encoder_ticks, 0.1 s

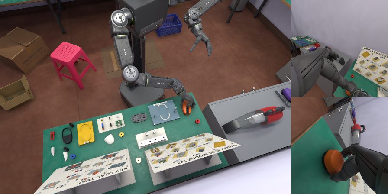R joints 55 25 -82 78 21 -44 14, 618 -77 22, 38 -32 -87, 64 77 0, 52, tips 13 6 105, 20 70 106, 5 70 105, -8 34 53, -18 33 48. L joints 115 40 -105 133 43 -73 154, 502 36 370, 42 -62 -66, -85 -53 -5, 81, tips 13 10 103, 18 -89 104, 3 -89 105, -11 -90 102, -24 -88 86. Torso joints 788. Base. Camera 834 -619 1028, -39 32 -87, 62 78 0
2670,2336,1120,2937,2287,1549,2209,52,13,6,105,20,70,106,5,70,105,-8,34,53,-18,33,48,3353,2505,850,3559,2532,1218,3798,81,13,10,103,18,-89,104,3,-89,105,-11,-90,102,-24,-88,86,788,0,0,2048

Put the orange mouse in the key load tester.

2667,2397,1121,3053,2287,1512,2211,37,14,25,103,19,60,104,5,61,103,-8,34,51,-18,33,46,3354,2505,850,3560,2533,1216,3799,81,13,10,103,18,-89,104,3,-89,105,-11,-90,102,-24,-88,86,788,0,0,2048
